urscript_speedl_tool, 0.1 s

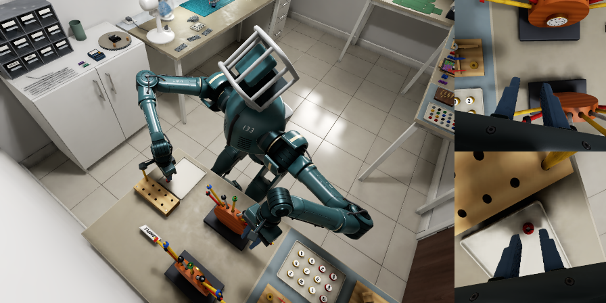R -205 989 562, -1 100 0, -62 -1 78, 26. L 122 794 229, -27 94 -21, -61 0 79, 30. Base. Camera 1036, 5 81 58, 100 -7 0

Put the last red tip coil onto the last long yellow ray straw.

speedl(in_tool([0.006, -0.002, 0.070, 0.00, 0.00, 0.00]), a=5) # right
rq_move(195) # right
speedl(in_tool([0.000, 0.000, 0.000, 0.00, 0.00, 0.00]), a=5) # left
rq_move(186) # left
set_base([0.000, 0.000, 0.00])
